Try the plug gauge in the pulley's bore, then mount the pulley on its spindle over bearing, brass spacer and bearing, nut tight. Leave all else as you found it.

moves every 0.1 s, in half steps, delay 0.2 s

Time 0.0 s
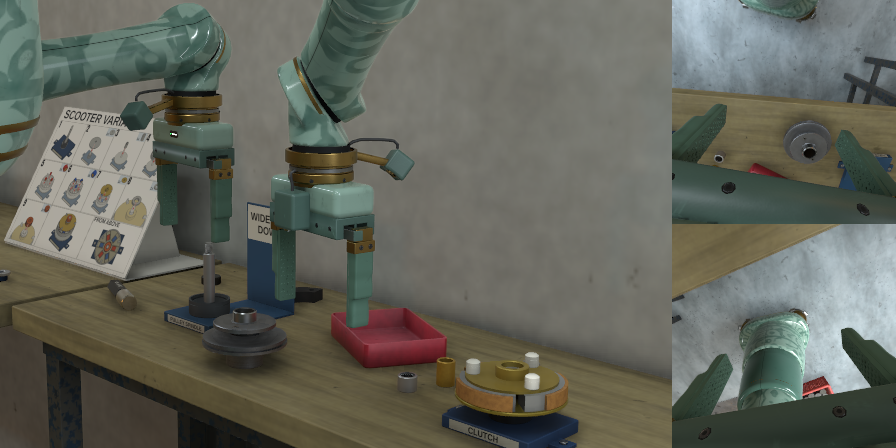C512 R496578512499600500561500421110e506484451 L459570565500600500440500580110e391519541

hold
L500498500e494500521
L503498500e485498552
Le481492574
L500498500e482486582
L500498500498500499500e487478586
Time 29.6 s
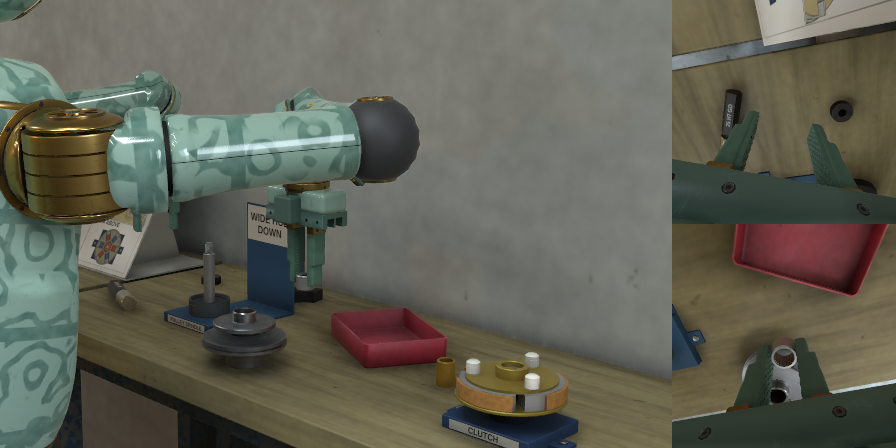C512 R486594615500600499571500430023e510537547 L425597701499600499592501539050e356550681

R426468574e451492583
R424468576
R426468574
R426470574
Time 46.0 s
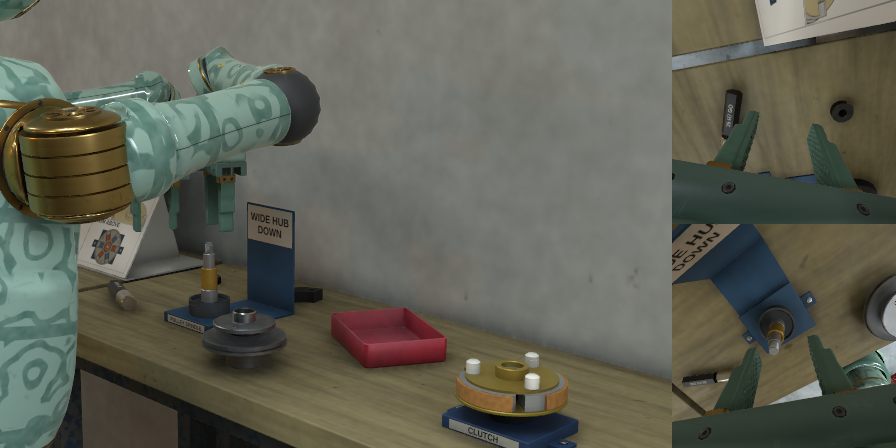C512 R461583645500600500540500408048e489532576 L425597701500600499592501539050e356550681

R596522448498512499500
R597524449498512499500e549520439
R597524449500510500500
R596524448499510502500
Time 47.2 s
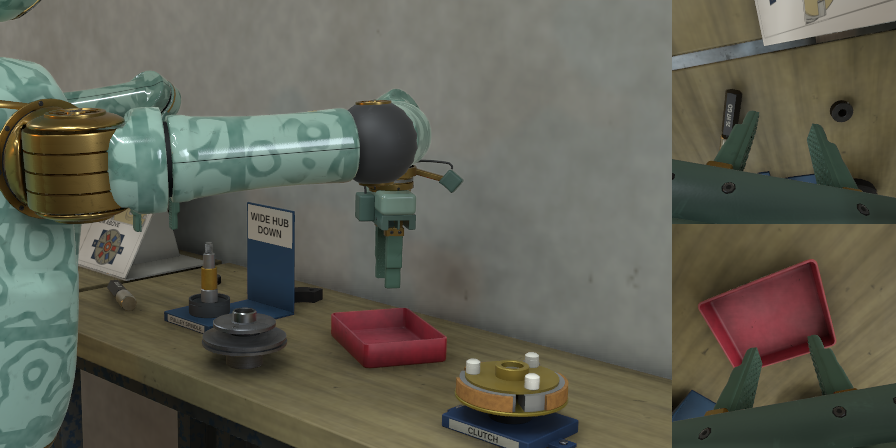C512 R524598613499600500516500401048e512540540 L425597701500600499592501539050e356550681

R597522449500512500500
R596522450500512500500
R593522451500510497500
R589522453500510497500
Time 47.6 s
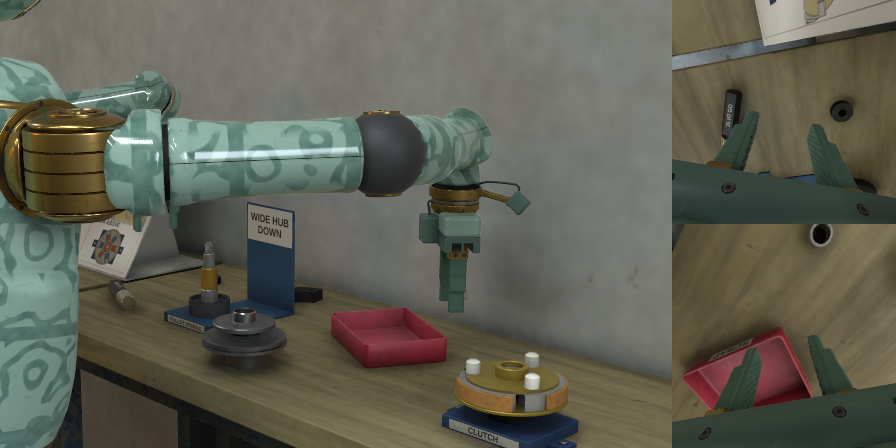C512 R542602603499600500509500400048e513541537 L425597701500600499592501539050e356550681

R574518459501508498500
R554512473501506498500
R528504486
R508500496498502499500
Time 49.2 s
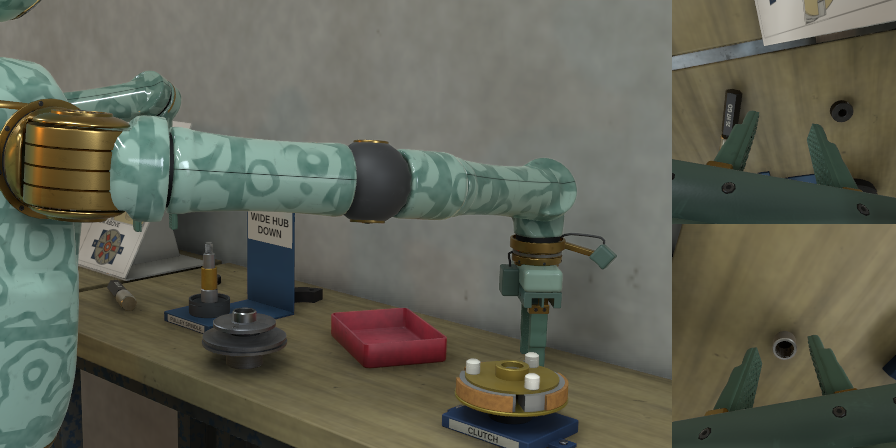C512 R565618592499600500500500400048e509551547 L425597701499600499592501539050e356550681

R498508499
hold
hold
hold
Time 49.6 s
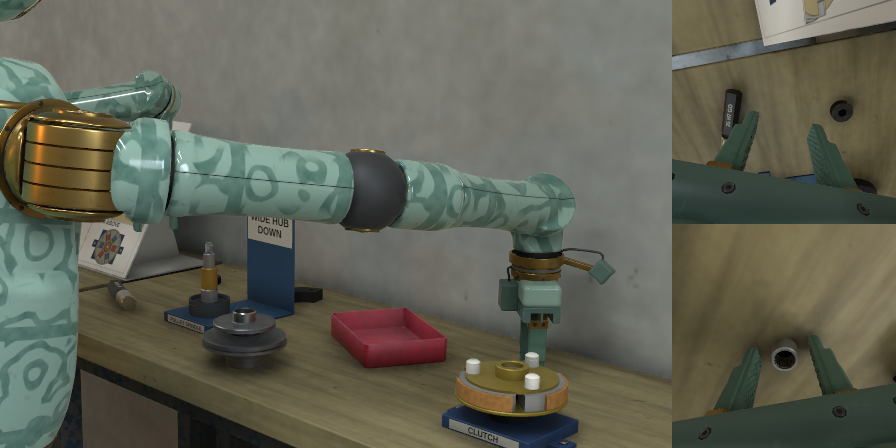C512 R565621592499600500500500400048e509553548 L425597701500600499592501539050e356550681

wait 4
R500498500500500500470
hold
hold
hold
R497490500
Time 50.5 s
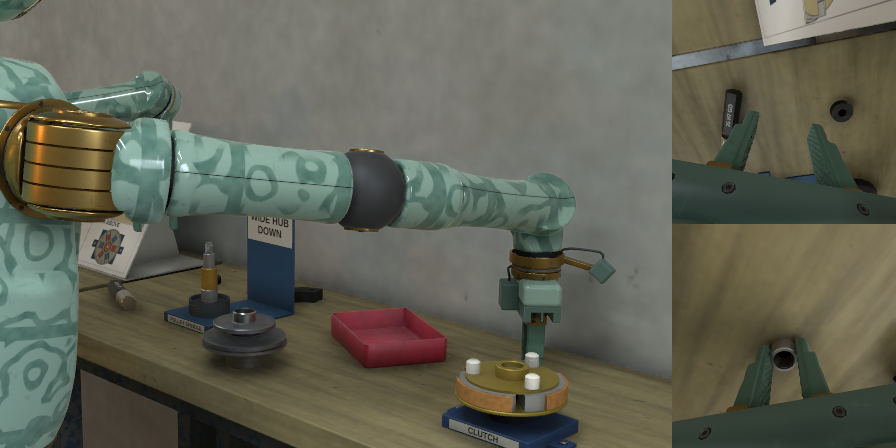C512 R565621592499600500500500400023e509553548 L425597701499600499592501539050e356550681

R494474501500500500492
R485456506
R468444516
R444446527e514472455
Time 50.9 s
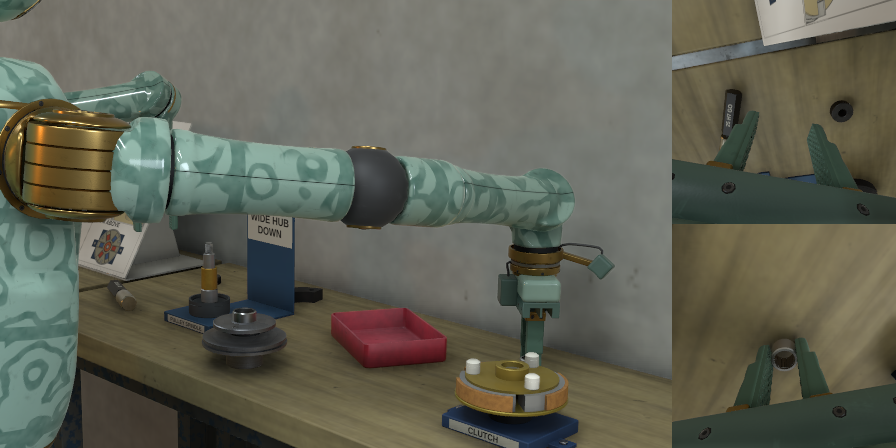C512 R564617592499600500500500400023e511549544 L425597701499600499592501539050e356550681

R421458537
R407468545
R402474548
R401476550
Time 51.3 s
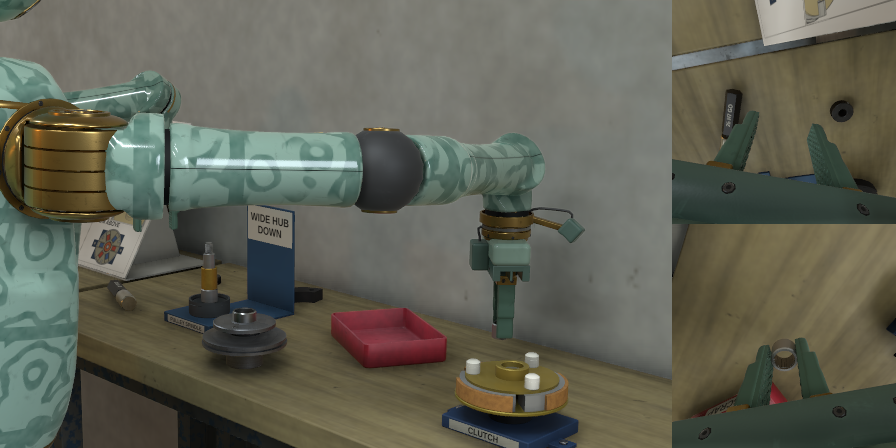C512 R551607599500600500500500400023e513544537 L425597701499600499592501539050e356550681

R403474551
R403474551
R403474551
R403474551
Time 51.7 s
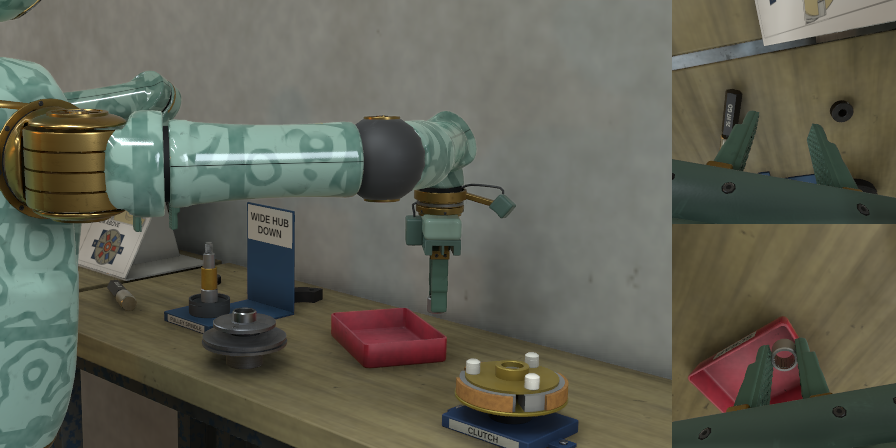C512 R532602608500600499500499400023e513542539 L425597701499600499592501539050e356550681

R402474548
R402476548e481496544
R404474550e477498553
R404474550
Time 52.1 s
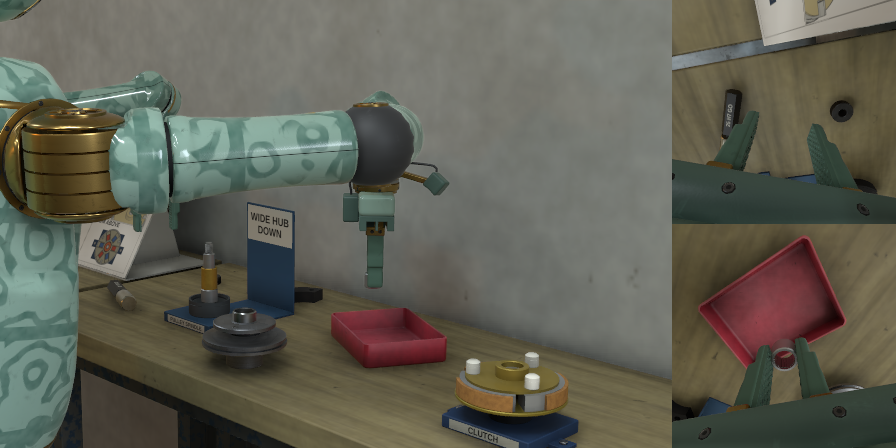C512 R511597619500600499500499400023e510539547 L425597701499600499592501539050e356550681

R404474550
R404474550
R405474548
R405476548
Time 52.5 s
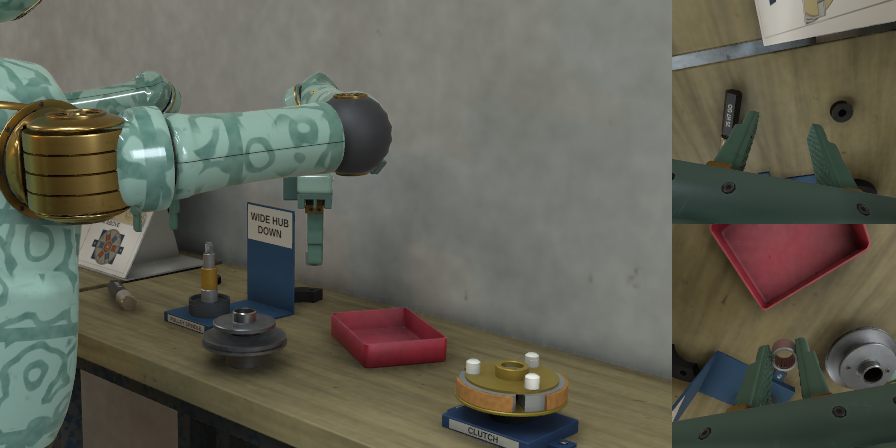C512 R488591631500600499500499400023e502537562 L425597701499600499592501539050e356550681

R404476550
R404476550
R405476548e434496560
R424490537e446504544
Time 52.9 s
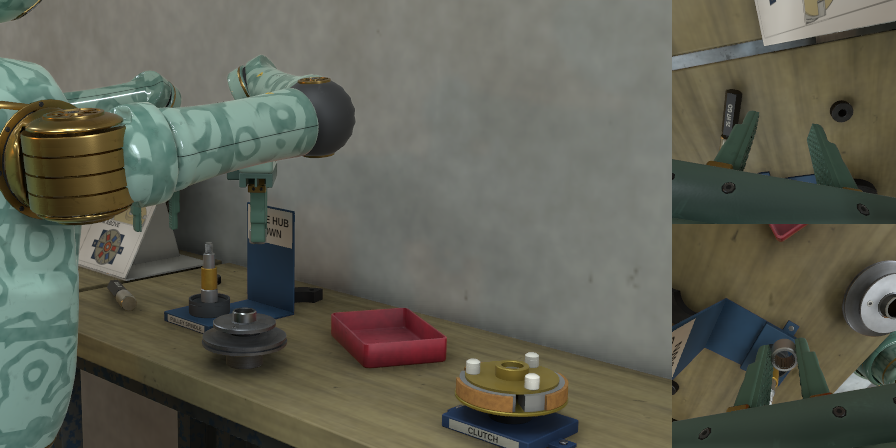C512 R470586640500600499500499400023e493534572 L425597701499600499592501539050e356550681

R453516522
R480524510
hold
R500502500
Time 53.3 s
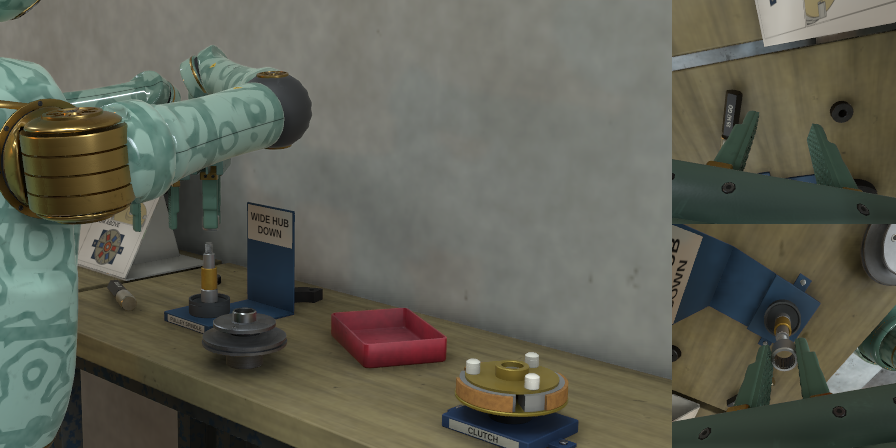C512 R453586649500600499500499400023e481535582 L425597701500600499592501539050e356550681

hold
hold
R500508497
R501518498
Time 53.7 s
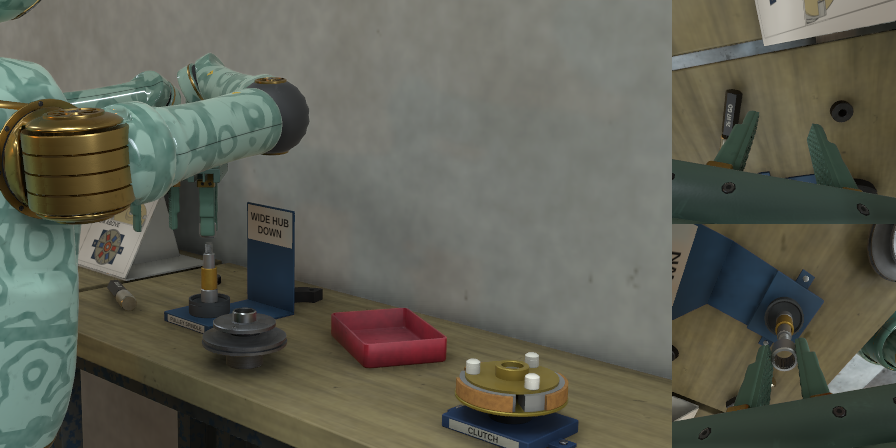C512 R453587649500600499500499400023e481536582 L425597701500600499592501539050e356550681

R501526498
R501532498
R498536499
R498538499
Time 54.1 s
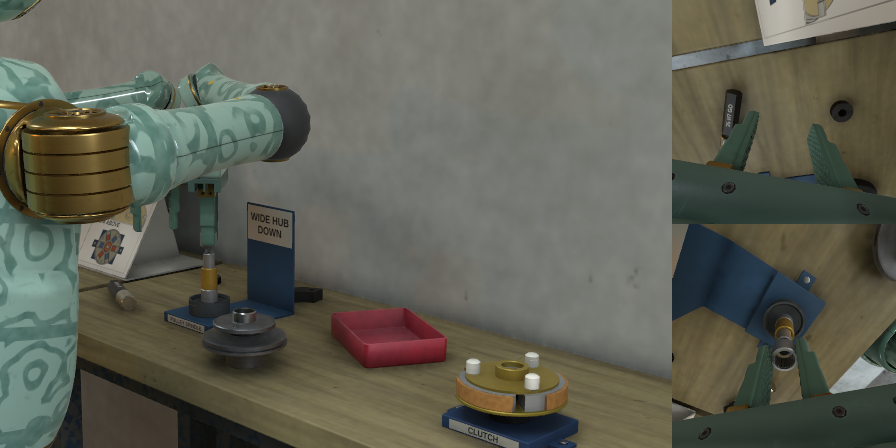C512 R453592649499600499500499400023e482539582 L425597701500600499592501539050e356550681

R498528499
R498514499
R498504499
hold
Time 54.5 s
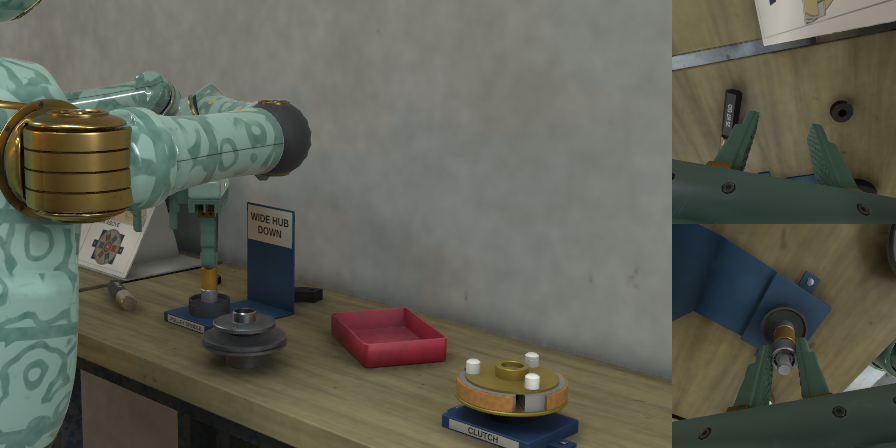C512 R453598649500600499500499400023e482542582 L425597701499600499592501539050e356550681

R498500499
hold
R498500499500500500524
hold
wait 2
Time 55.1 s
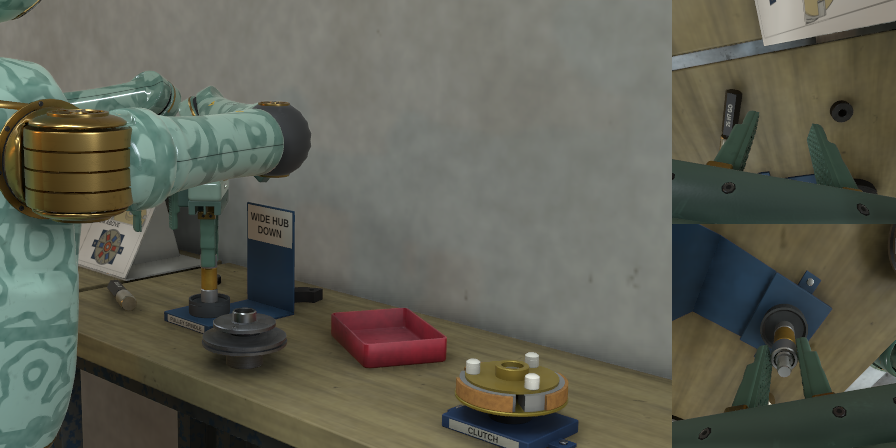C512 R453599649500600499500499400041e482543582 L425597701499600499592501539050e356550681

R501496498500500500509
R501484498
R501468498
R500448493
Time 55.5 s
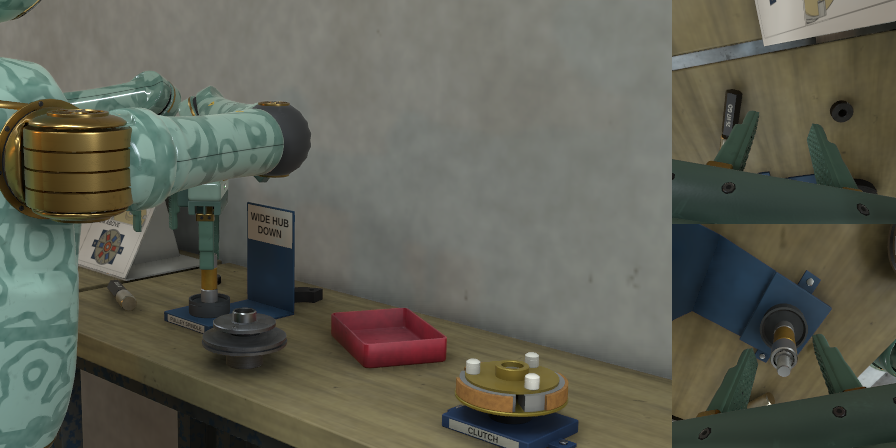C512 R453598649500600499500499400056e482542582 L425597701499600499592501539050e356550681

R505436484
R510446467
R517466452
R523490434500500500500e555504451
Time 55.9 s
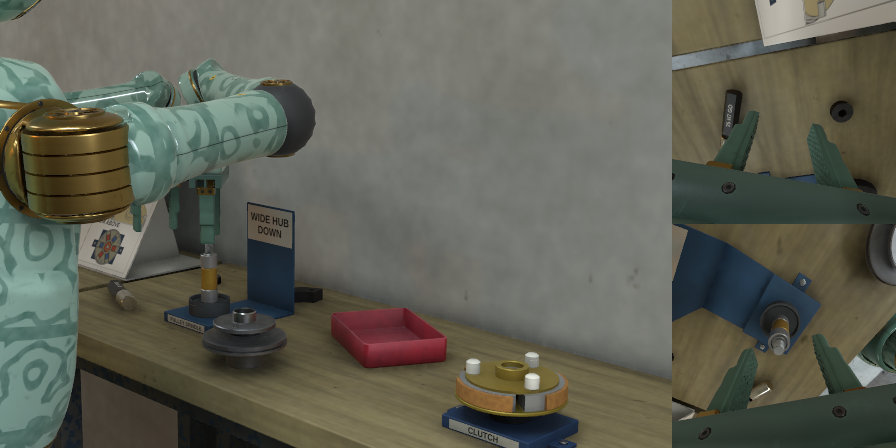C512 R454586645500600499500499400056e485535579 L425597701500600499592501539050e356550681

R528506421e564516440
R531518410e564522433
R532524406
R532524406
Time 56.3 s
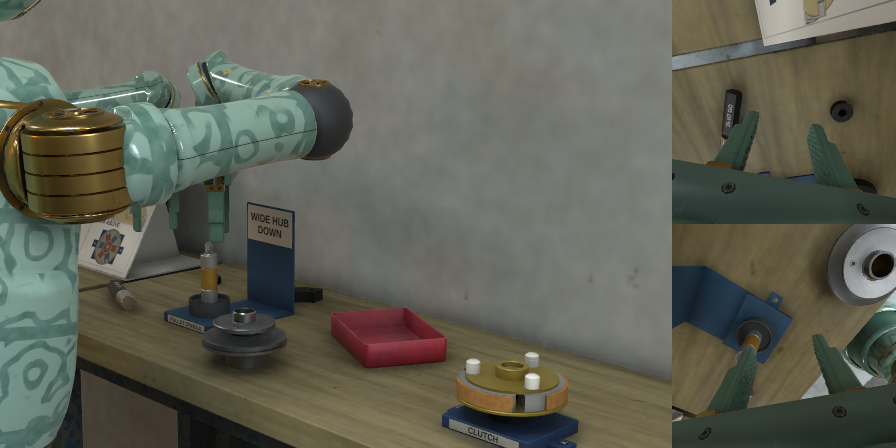C512 R459586632500600500500500400056e494536571 L425597701500600499592501539050e356550681

R531524408
R530524412
R528522421
R519516442
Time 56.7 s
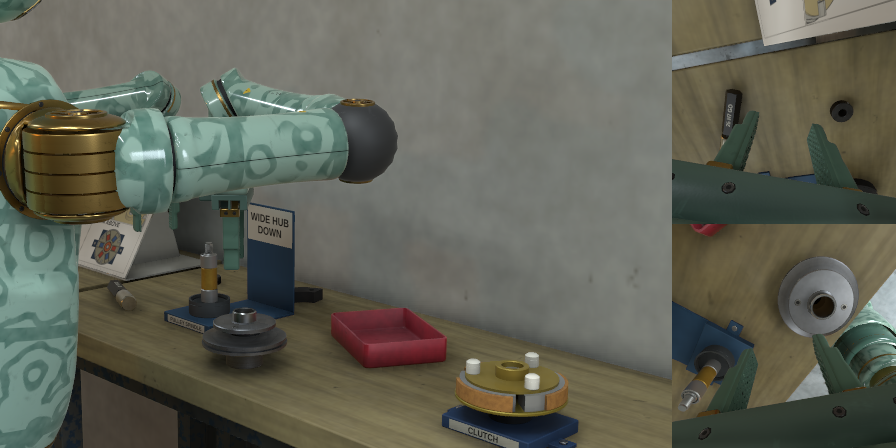C512 R467591612500600500500500400056e507540554 L425597701500600499592501539050e356550681

R511510463
R503506482
hold
hold
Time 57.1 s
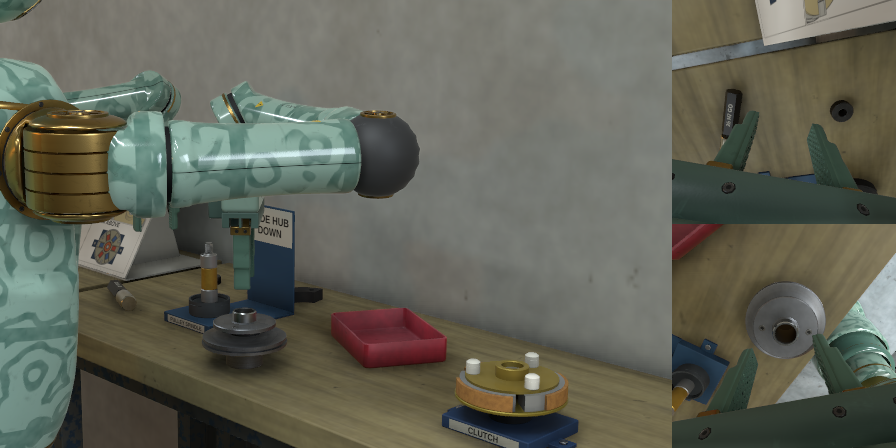C512 R471594601500600500500500400056e512542542 L425597701500600499592501539050e356550681

hold
R500508500
R500518500
R500532500
R500542500
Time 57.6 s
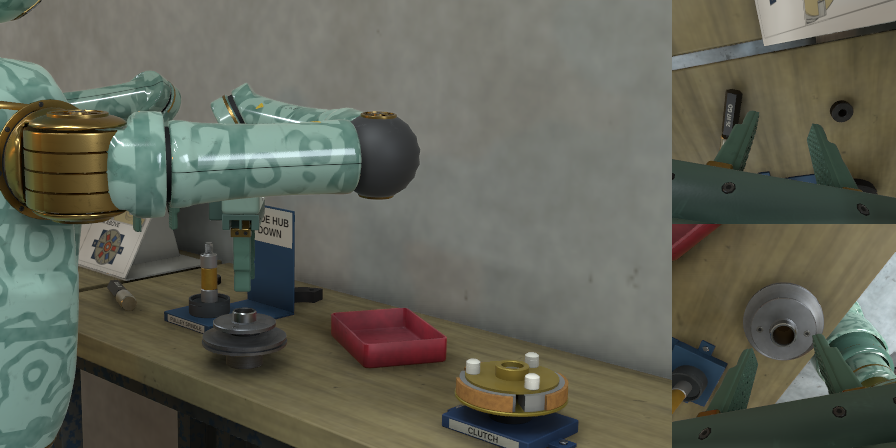C512 R471595601500600499500499400056e512543542 L425597701500600499592501539050e356550681

R500542500
R500534500
R498524499
R498514499
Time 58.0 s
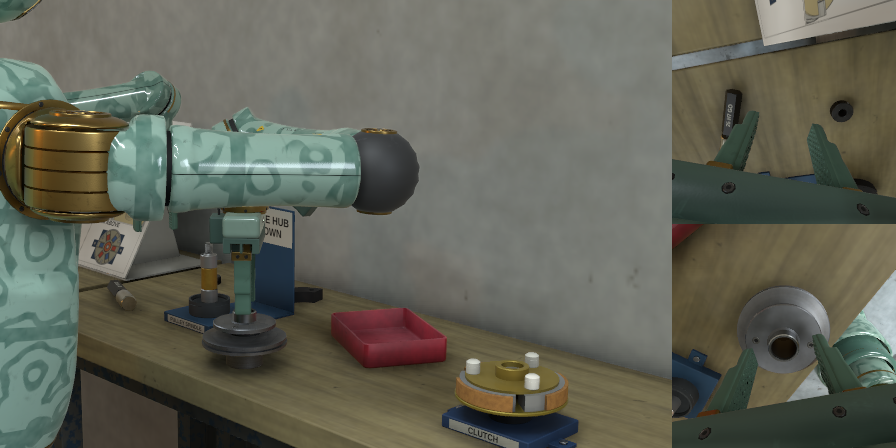C512 R471604601500600499500499400056e512548542 L425597701499600499592501539050e356550681

hold
hold
hold
R500498497500500500460
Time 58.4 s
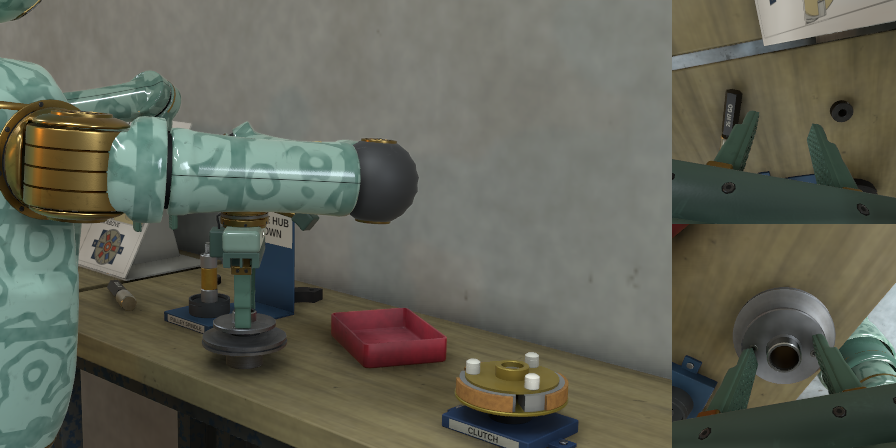C512 R471606601500600499500499400056e512549542 L425597701500600499592501539050e356550681

R500500497500500500460
R500500500500500500460
R500500500500500500490
R500490500500500500490
R500474500500500500490e500494500
R498444503
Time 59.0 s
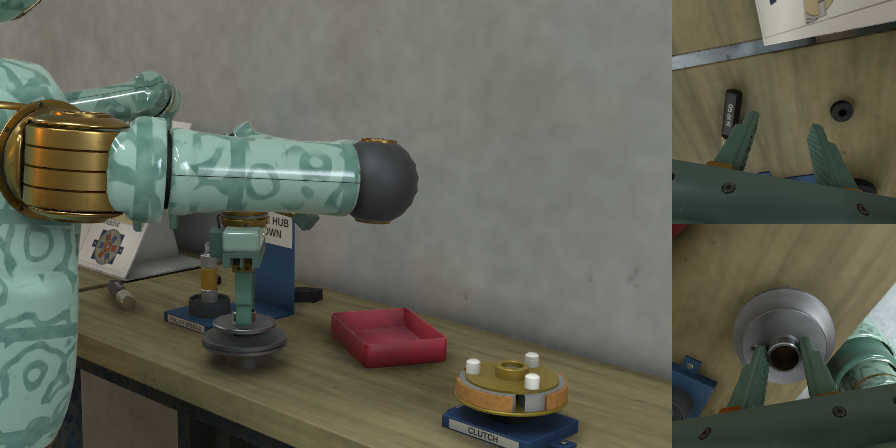C512 R471606601500600499500499400032e512549541 L425597701500600499592501539050e356550681

R495414506
R491404515
R487402533
R481416554
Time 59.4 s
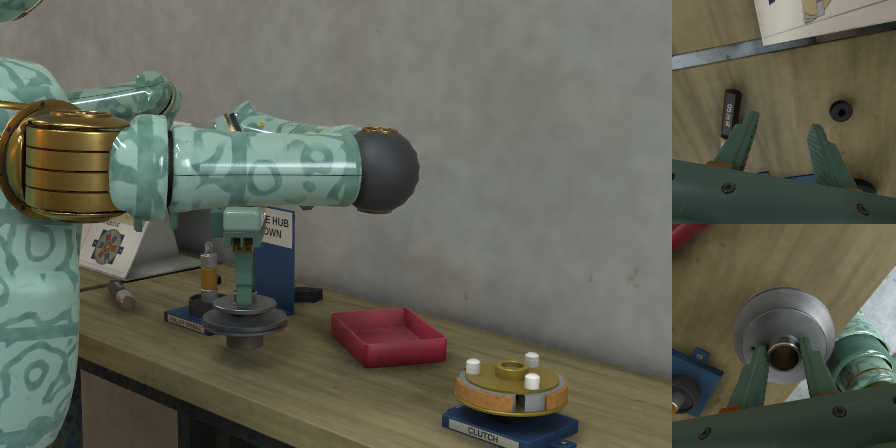C512 R471597602499600499500499400032e512544542 L425597701499600499592501539050e356550681

R472436572
R465450584
R465454592
R465456592
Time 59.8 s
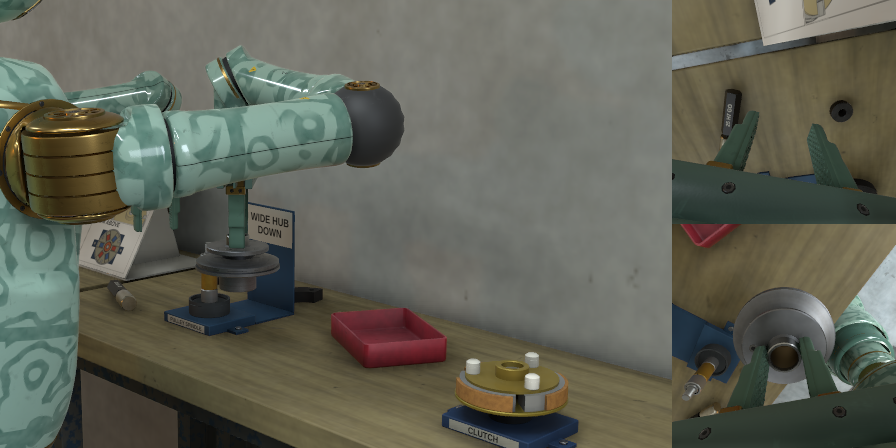C512 R466581615499600498500498400032e504532557 L425597701499600499592501539050e356550681

R465458592e434480576
R465458592e427482572
R465460592e418476568
R473476575e428480551
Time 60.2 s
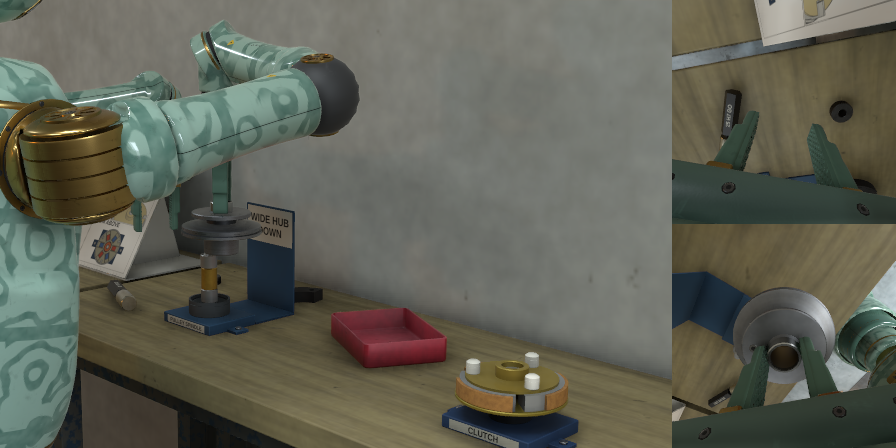C512 R459574633499600498500498400032e494528570 L425597701499600499592501539050e356550681

R484504543e458504531
R495512516e485512513
R500504503e497504500
Re500496497
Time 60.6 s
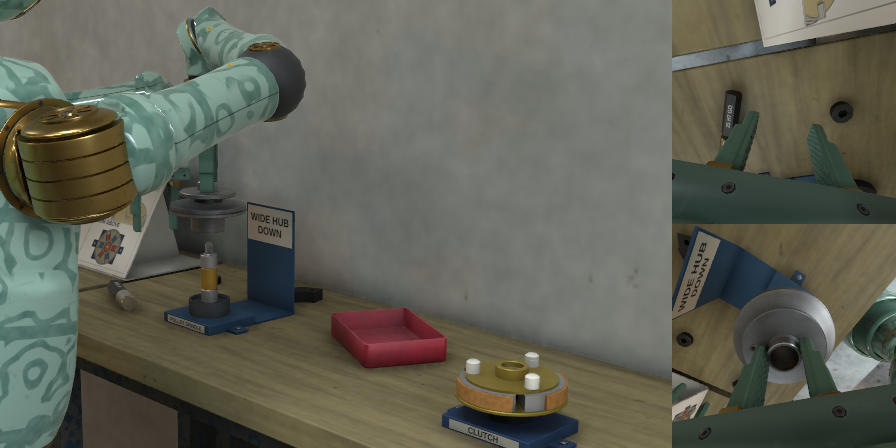C512 R453571648499600499500499400032e480526582 L425597701500600499592501539050e356550681

hold
hold
R500492497
hold
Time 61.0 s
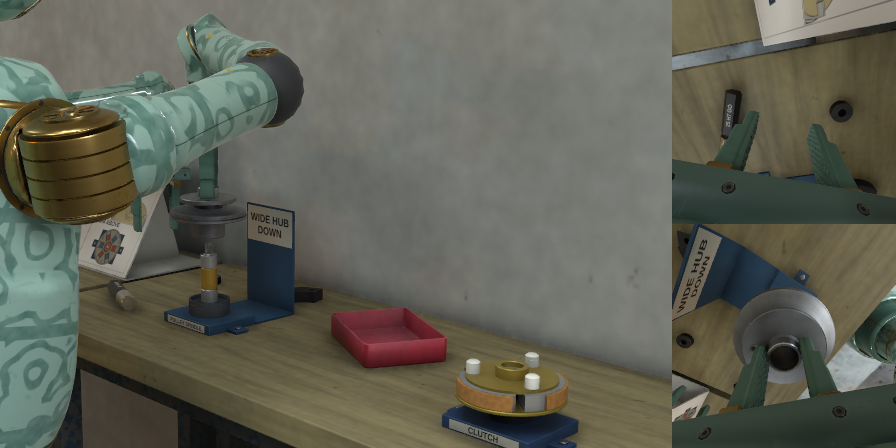C512 R453573649500600499500499400032e479527582 L425597701499600499592501539050e356550681

R499492494
hold
hold
hold
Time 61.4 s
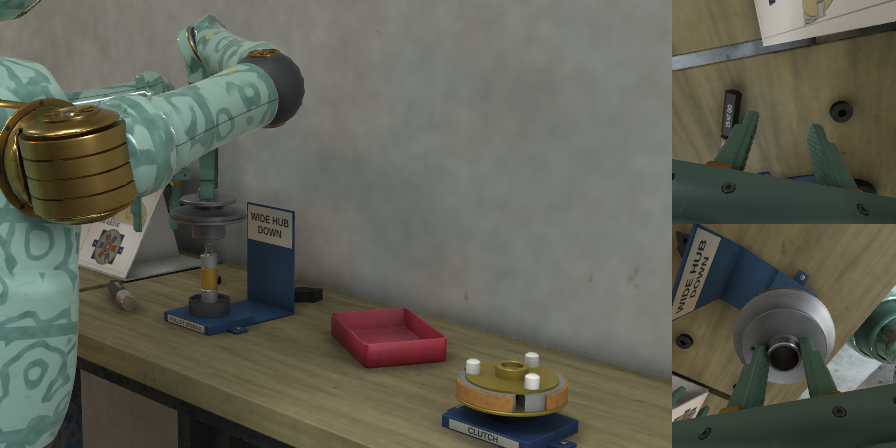C512 R453573649500600499500499400032e480527582 L425597701499600499592501539050e356550681

R497498498
R497508498
R498516496
R498518496
R498516496
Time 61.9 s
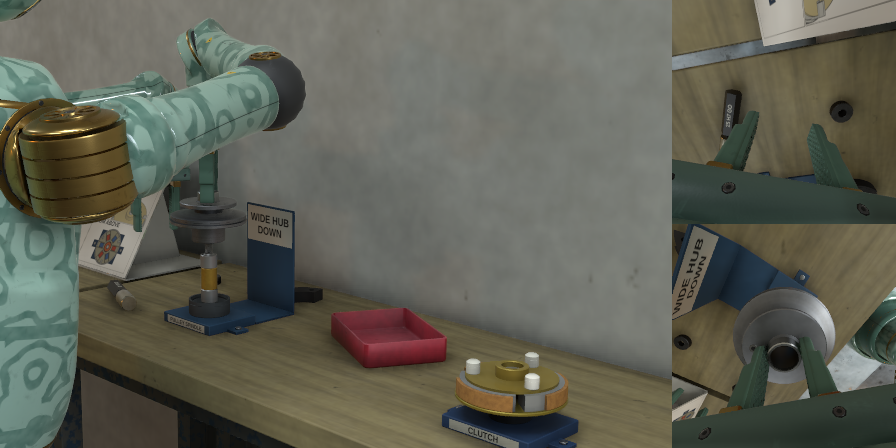C512 R453575649500600499500499400032e480529582 L425597701499600499592501539050e356550681

R500508497
R500502497
hold
R497492498
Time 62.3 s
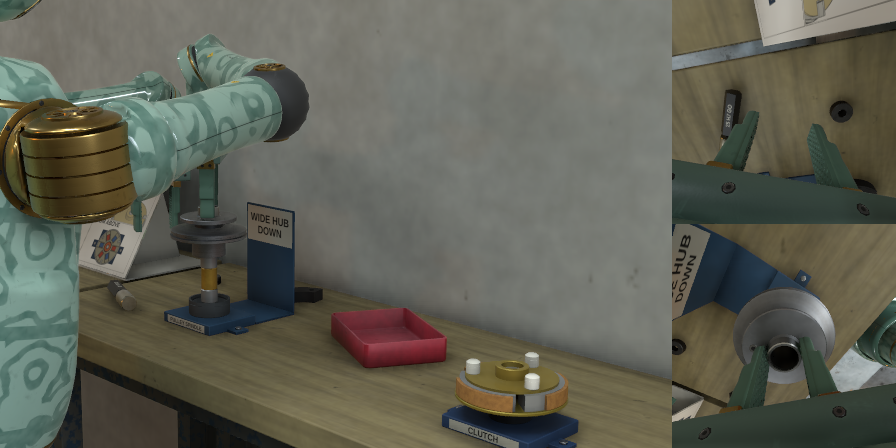C512 R453580649500600499500499400032e481532582 L425597701499600499592501539050e356550681

hold
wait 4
R497488498
hold
hold
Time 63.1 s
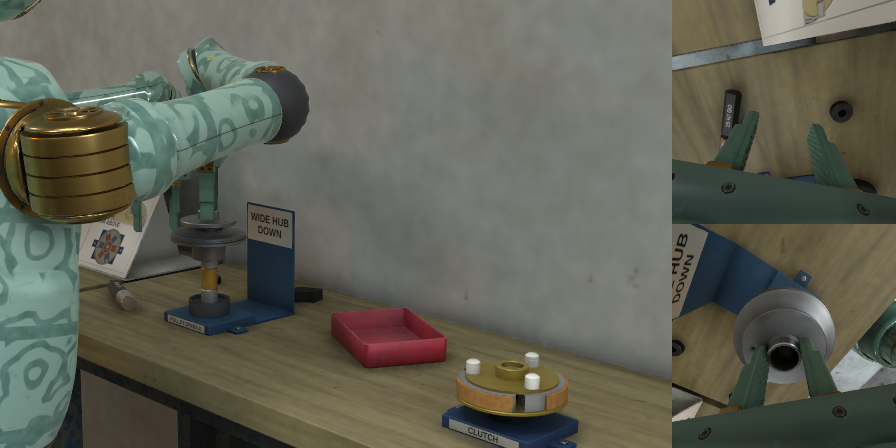C512 R453581649500600499500499400032e481532582 L425597701499600499592501539050e356550681

hold
R498498496
R498508496
R500522497
R500534497
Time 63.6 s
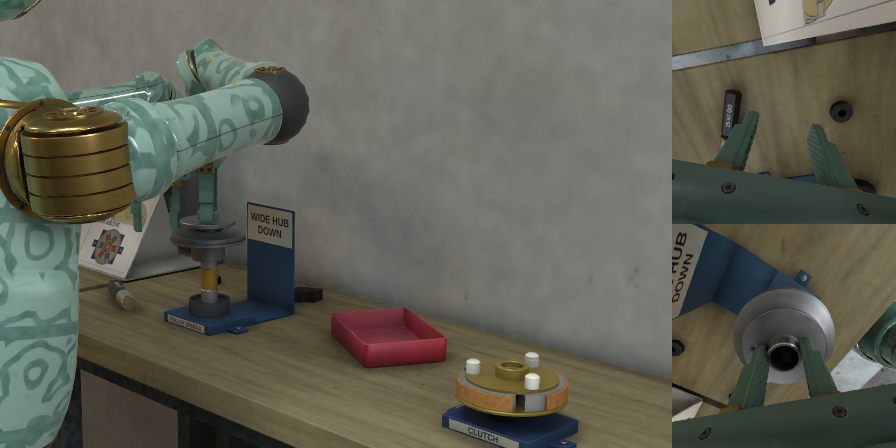C512 R453583649500600499500499400032e481533582 L425597701499600499592501539050e356550681

R497542498
R497540498
R498532496
R500524497
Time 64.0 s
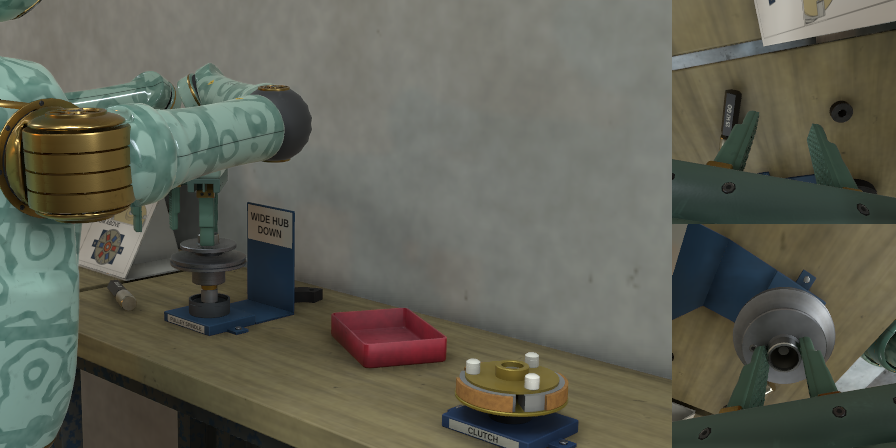C512 R453593649500600499500499400032e482540582 L425597701499600499592501539050e356550681

R500510497
R497500498
R497492498
hold
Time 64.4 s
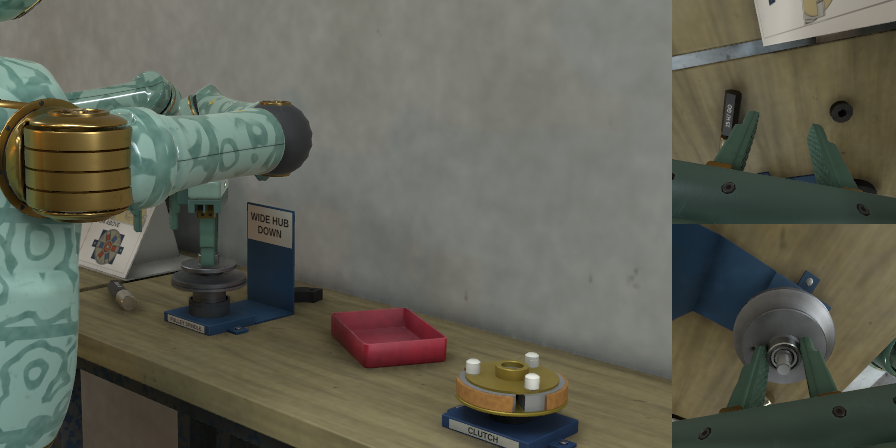C512 R453598649500600499500499400032e482542582 L425597701499600499592501539050e356550681

hold
R498500496500500500524
hold
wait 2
R500490500 L509502502500494500504
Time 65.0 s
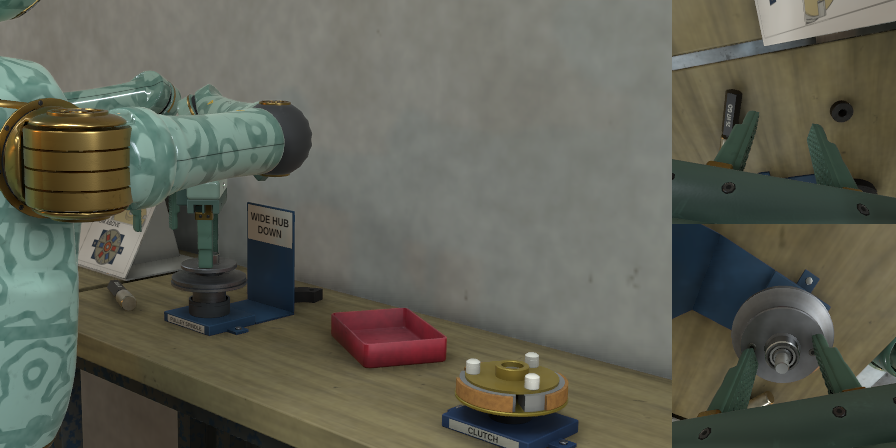C512 R453598648500600499500499400056e482543582 L425597701500600499592501539050e356550681

R500472500 L521504506500482500500
R503450492 L540510513500466500500
R508430483 L564518522500446500500
R517430465 L579524525502432501500
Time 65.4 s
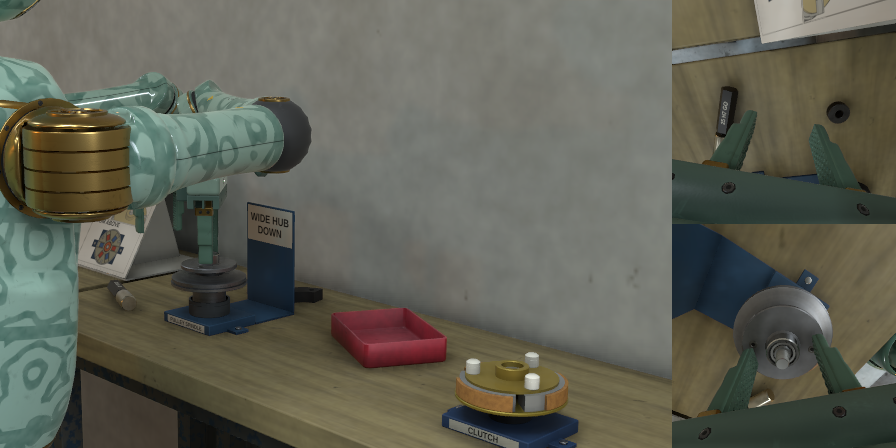C512 R453595648500600499500499400056e482541582 L427598702499600499590501544054e359550681

R525446444 L582528525503428500500
R536466424 L565534520501436498500
R544484410e569500430 L537536511501448498500
R548494401 L514530505503466500500
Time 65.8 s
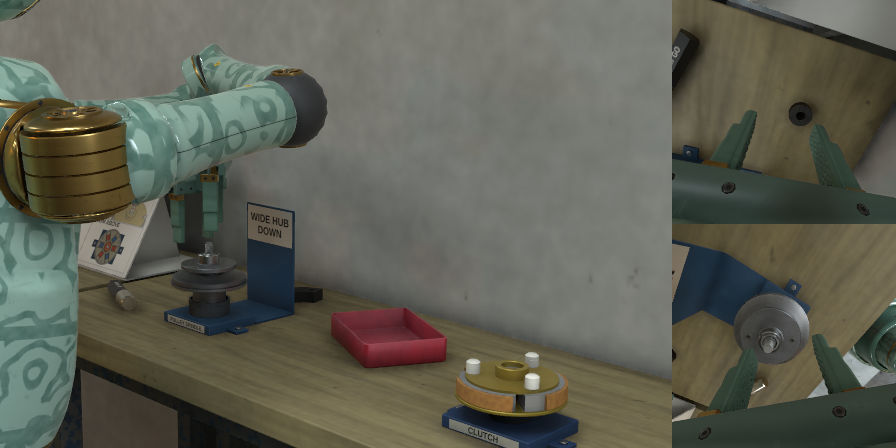C512 R456582641500600500500500400056e488532576 L442603707499600499561501579054e377550677

R548498398 L503514502
R548496395
R549498394
R550498399
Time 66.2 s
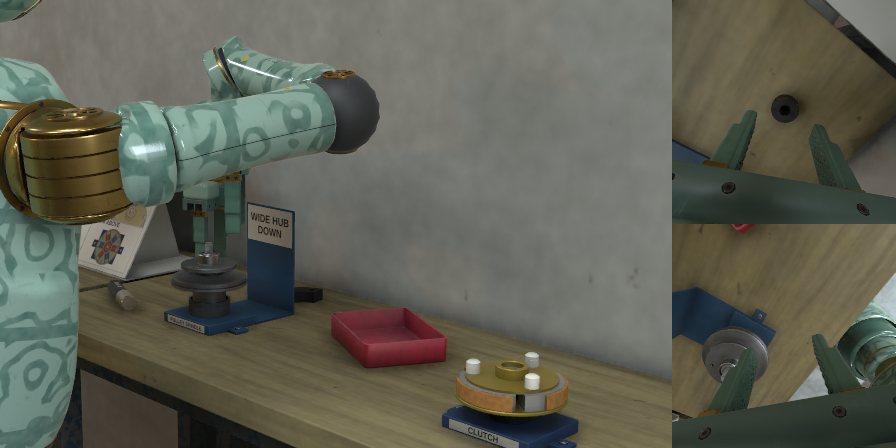C512 R468580619500600500500500400056e506532554 L447609709499600500538500592054e385552674

R547498403
R538498418e522506416
R527498442
R516500467
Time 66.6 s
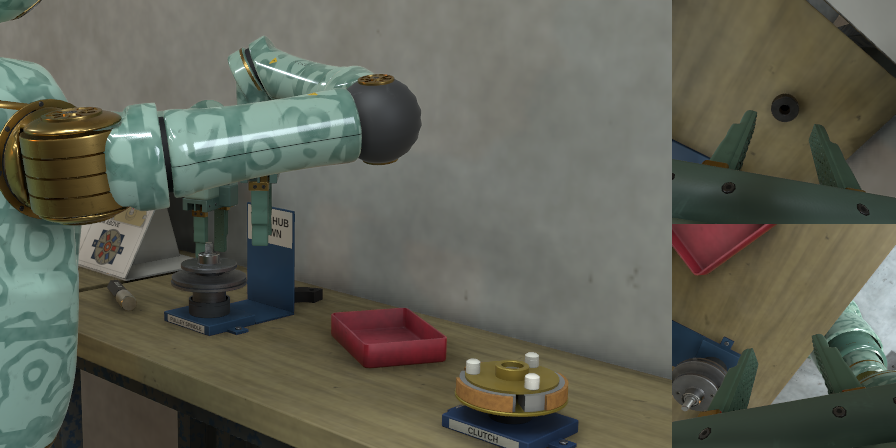C512 R478579598500600500500500400056e514533532 L447609709499600500538500592054e384552674

hold
hold
hold
hold
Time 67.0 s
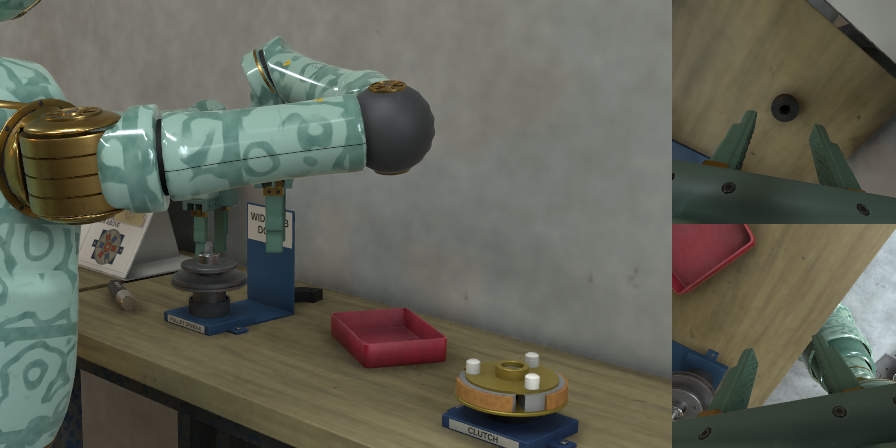C512 R481579592500600500500500400056e514533528 L447609709499600500538500592054e384552674

hold
R500500500
R502500501
hold
hold
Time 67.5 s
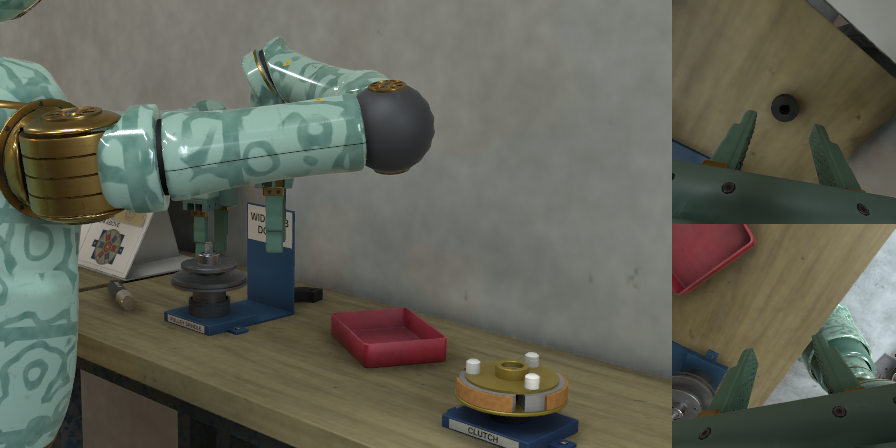C512 R482579592500600499500499400056e514533528 L447609709499600500538500592054e384552674

hold
L500506500
L500518500
L497532500
L497542500500498500500
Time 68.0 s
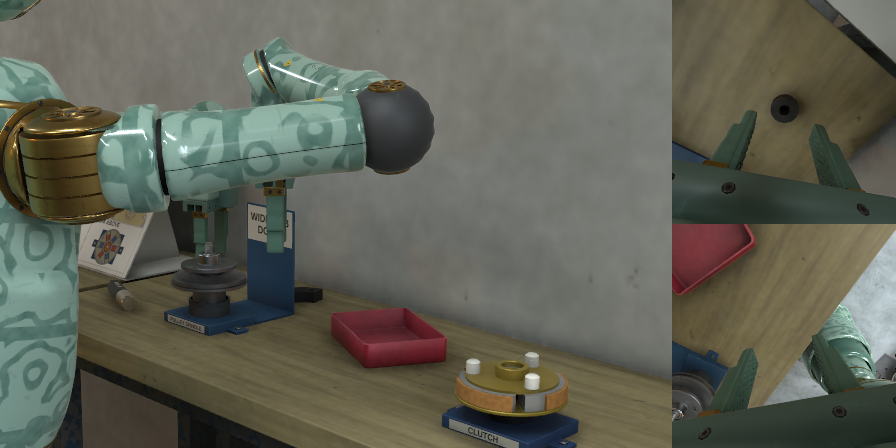C512 R482579592500600499500499400056e514533528 L447610709499600500538500592054e385553674

R498500499 L499542502
L500534500
L498524499
L498514499
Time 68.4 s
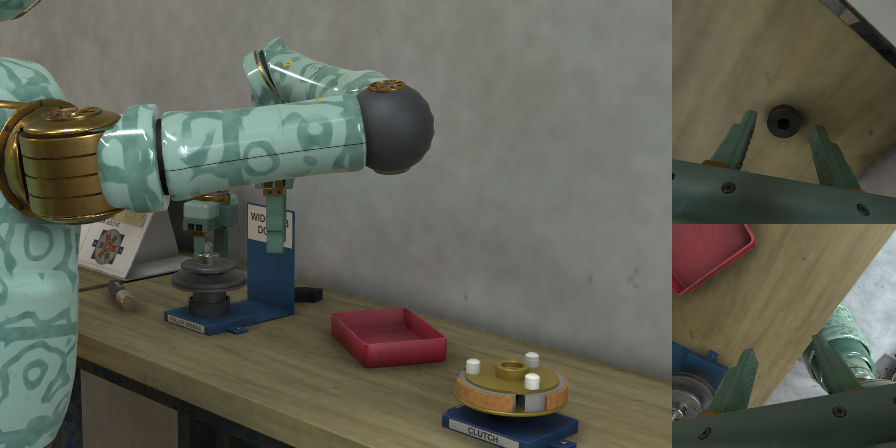C512 R482579592500600499500499400056e514533528 L447620709499600500538500593054e386558672

hold
hold
hold
L500498500500500500460
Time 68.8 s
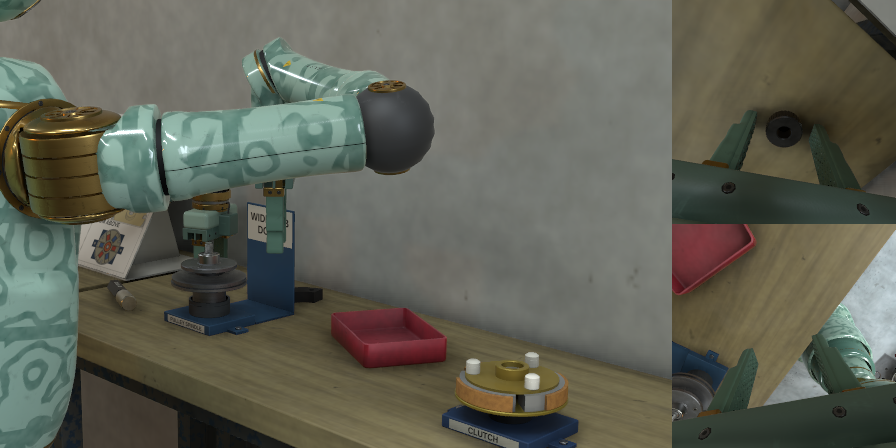C512 R482579592500600499500499400056e514533528 L447622709499600500538500593054e386559672

L500498500500500500460
L498498499500500500464
hold
L498490499500494500500
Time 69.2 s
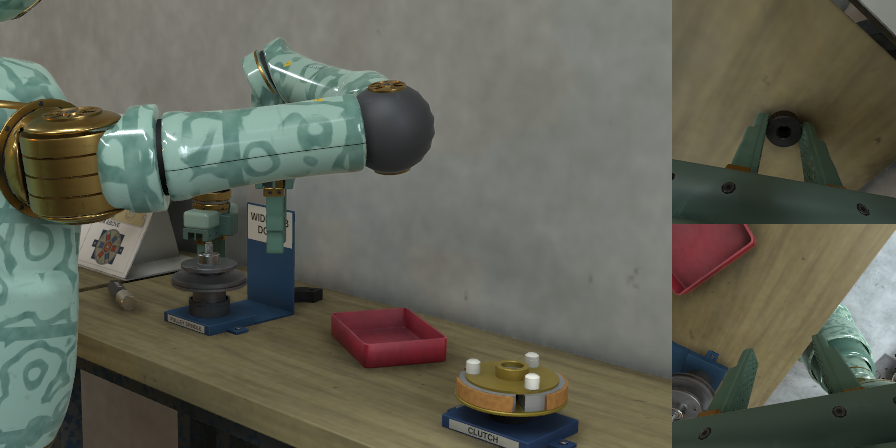C512 R482579592500600499500499400056e514533528 L447622709499600500538500593032e386558672

L500474500500484500500
L501446498500468500500
L500418497500448500500
L499408489500436500500
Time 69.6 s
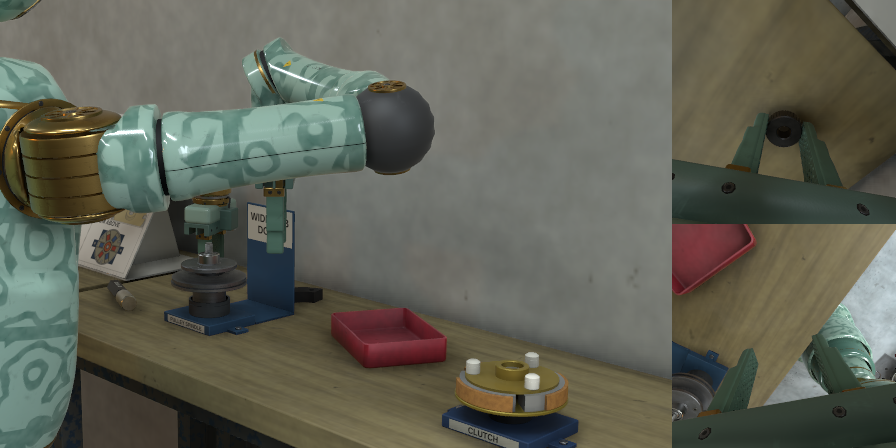C512 R482579592500600499500499400056e514533528 L447618709499600500530500596032e386557672

L501412473500432500500e483448512
L505426454500430500500e479450511
L506444434500428500500
L507458415498428499500
